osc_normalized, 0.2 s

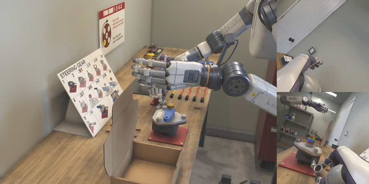R 475 -84 75, -27 61 -75, 14 79 59, 9, tips 15 29 124, 16 62 126, 6 44 63, -10 42 56, -22 41 51. L 400 467 458, 91 -40 3, -40 -91 -9, 96, tips 15 12 123, 21 -106 124, 4 -106 125, -13 -107 122, -28 -104 102. Base. Camera 199 1282 725, 25 -88 -39, -96 -29 2

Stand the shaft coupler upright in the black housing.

[-0.001, -0.005, 0.025, 0.039, -0.196, 0.114, 1.00, 0.000, 0.000, 0.000, 0.000, 0.000, 0.000, 0.000, 0.000, 0.000, 0.000, 0.000, 0.000, 0.000, 0.000, 0.000, 0.000, 0.000, 0.000, 0.000, 0.000, 0.000, -1.00, 0.000, 0.000, 0.000, 0.000, 0.000, 0.000, 0.000, 0.000, 0.000, 0.000, 0.000, 0.000, 0.000, 0.000, 0.000, 0.000, 0.000, 0.000]
